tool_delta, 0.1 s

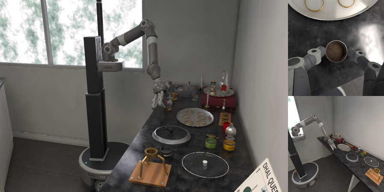R 165 558 1629, 35 86 -37, -63 -7 -77, 51, tips 0 -38 176, 30 124 157, 0 36 178, -30 125 156. Base. Camera 604, 0 29 96, 100 1 0

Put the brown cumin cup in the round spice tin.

R500500500500500500484t500504499i500494505m500492498r500493506
